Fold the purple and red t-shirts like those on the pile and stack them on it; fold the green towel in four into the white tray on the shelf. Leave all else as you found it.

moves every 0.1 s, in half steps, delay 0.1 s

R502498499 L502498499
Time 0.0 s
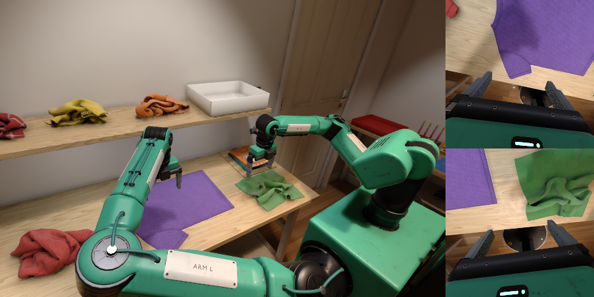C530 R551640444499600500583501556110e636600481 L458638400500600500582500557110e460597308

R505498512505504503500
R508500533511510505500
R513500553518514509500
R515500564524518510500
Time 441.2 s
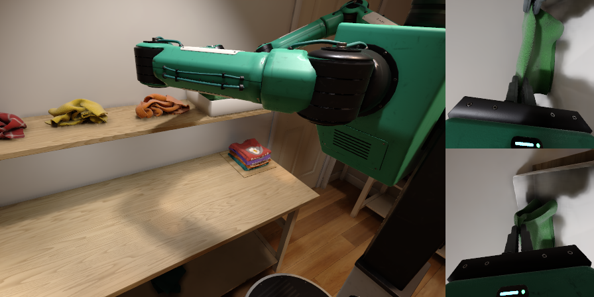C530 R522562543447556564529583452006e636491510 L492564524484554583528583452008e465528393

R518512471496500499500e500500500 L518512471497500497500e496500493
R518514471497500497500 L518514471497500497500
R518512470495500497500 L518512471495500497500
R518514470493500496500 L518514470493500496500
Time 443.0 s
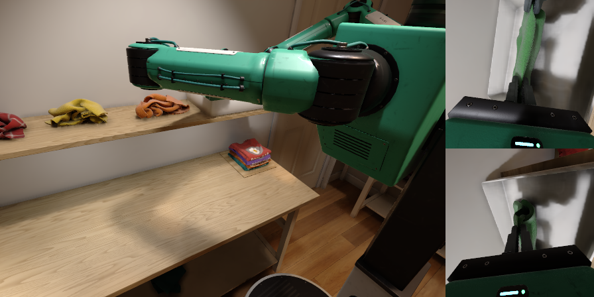C530 R531571529453569555536572441006e639490511 L501572511489566574536572441008e462528389

hold
hold
R504504493491500496500e499510504 L506504493491500494500
R507512487482500489500e504520507 L509512488482500489500
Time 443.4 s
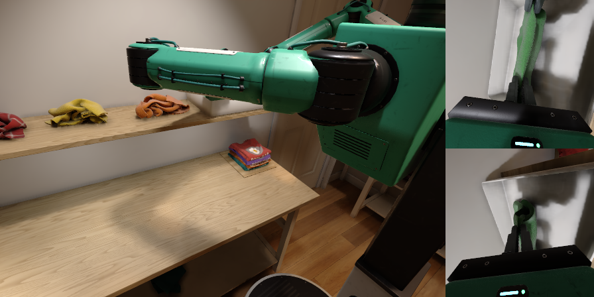C530 R531571529453569555536572440006e639490511 L500573511490567574536572440008e462528389

R512518485475500485500 L510518484475500485500
R512522485473500483500 L513524483471500484500
R510526484471500482500e490502499 L511526482470500482500e511490521
R511530482470500482500e484520504 L510530484470500482500
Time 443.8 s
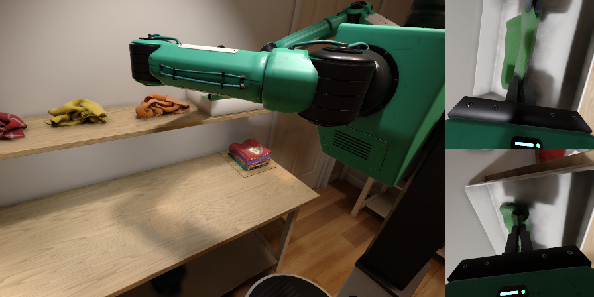C530 R532575526461582542543556429006e639492511 L502577508497579561543556429008e463526391

R508530484470502482500e486528507 L508528485470500482500
R507528487471500482500e482530506 L509528488471502482500
R506524491475500485500 L507524489473502485500
R506520491478500488500 L506520491478500488500
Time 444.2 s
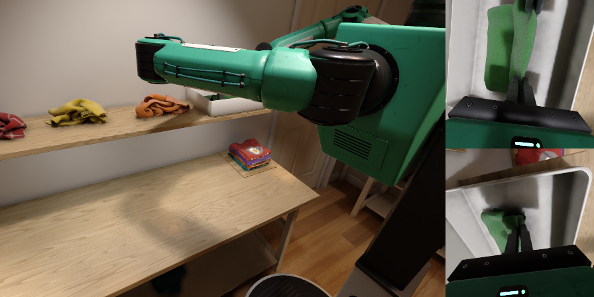C530 R534582524472593523549534420005e637495512 L504583506508590543548534419008e465526395

R504512493487500493500 L506510493487500493500
R503502497 L503502495495500497500
L501498496
hold
